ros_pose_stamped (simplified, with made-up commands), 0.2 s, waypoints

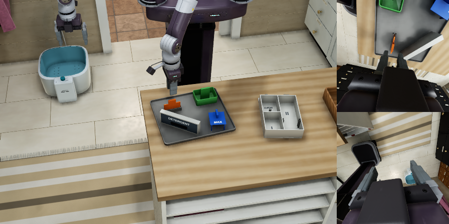R 203 -514 230, 0 0 -100, 0 -100 0, 94. L 424 -114 132, 0 0 -100, 98 22 0, 28. Base. Camera 1766 -180 1361, -70 2 -71, 6 100 -2
right_pose: {position: {x: 0.2035, y: -0.5138, z: 0.2305}, orientation: {x: 1.000, y: 0.000, z: 0.000, w: 0.001}}
right_gripper: {position: 0.0940}
left_pose: {position: {x: 0.4242, y: -0.1144, z: 0.1322}, orientation: {x: -0.625, y: -0.781, z: 0.000, w: 0.003}}
left_gripper: {position: 0.0276}
base: {forward: 0.0000, left: 0.0000, turn_left: 0.000}

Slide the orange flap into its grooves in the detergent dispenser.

right_pose: {position: {x: 0.2037, y: -0.5139, z: 0.2303}, orientation: {x: 1.000, y: 0.000, z: 0.000, w: 0.002}}
left_pose: {position: {x: 0.4246, y: -0.1167, z: 0.1073}, orientation: {x: -0.628, y: -0.778, z: 0.001, w: 0.003}}
base: {forward: -0.0001, left: 0.0001, turn_left: 0.000}
